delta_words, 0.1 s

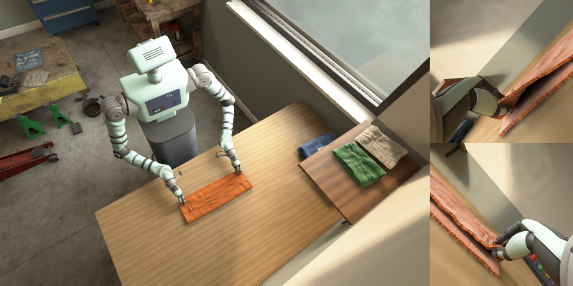R -147 1313 332, 33 77 -55, 39 -64 -66, 0, tips 11 31 105, 19 43 106, 1 42 107. L 182 1313 514, 32 76 -56, -39 64 66, 0, tips 13 -29 106, 17 -43 106, 7 -41 106. Base. Camera 1342, 2 88 48, 100 -3 0

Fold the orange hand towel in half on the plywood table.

R right 1 up 1 open 1t503519492i497488495m503493496 L up 1 close 1t502478491i499512495m497504497 B500500500
